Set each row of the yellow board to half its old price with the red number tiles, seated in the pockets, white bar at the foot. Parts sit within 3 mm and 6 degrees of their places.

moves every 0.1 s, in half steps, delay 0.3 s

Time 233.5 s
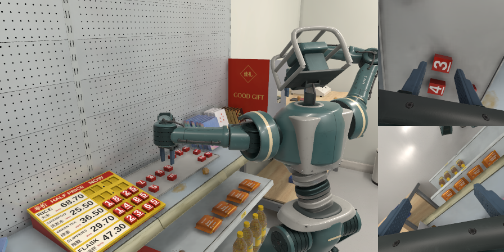C517 R632579611500600500407500462110e700536580 L470652575499600500579500439050e478588502

L500508500
L500502500
hold
L500500500500500500482
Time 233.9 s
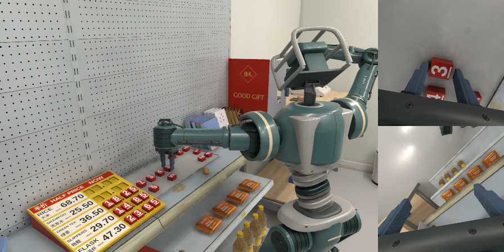C517 R632579611500600500407500462110e700536580 L470658575500600500579500439043e477589502

hold
hold
hold
hold
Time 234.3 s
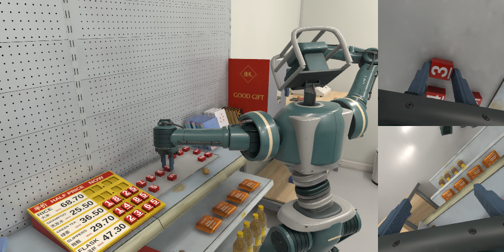C517 R632579611500600500407500462110e700536580 L470658575499600500579500439035e477589502

hold
L494480495
L485458484
L459450453501500501500
L430454422503500505500
L414458407503498508500
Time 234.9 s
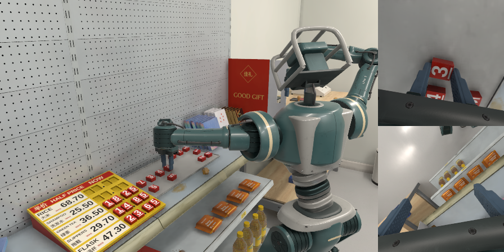C517 R632579611500600500407500462110e700536580 L469655574499600500579500439035e477588500

L409462403502498510500
L409464403502498510500
L408466402502498510500
L408470402503498511500
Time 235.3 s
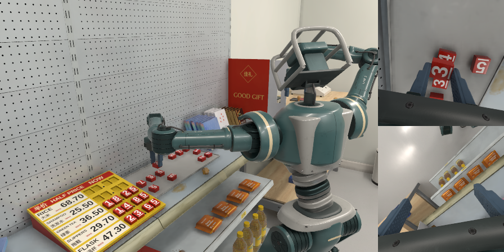C517 R632579611500600500407500462110e700536580 L454645557495600502579505439035e479589482

L408472402505498512500
L408474402503498511500
L409478400503498511500
L411484402503498511500
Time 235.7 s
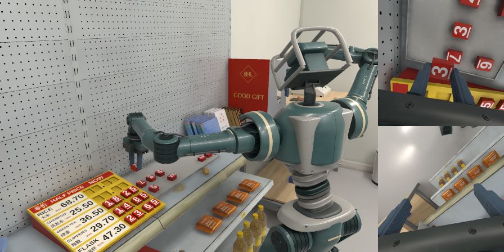C517 R632579611500600500407500462110e700536580 L433638535488599505579513441035e482590470

L411488405502498510500
L420492415500498508500
L434498430502498507500
L453502450500498506500
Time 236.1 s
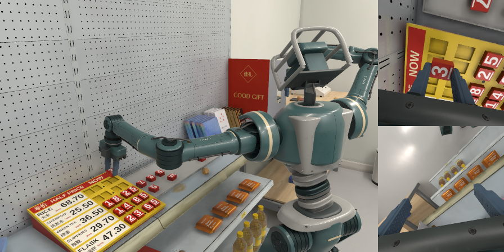C517 R632579611500600500407500462110e700536580 L414633513480598508579521442035e484591465

L468504469
L484504485500500503500
hold
hold
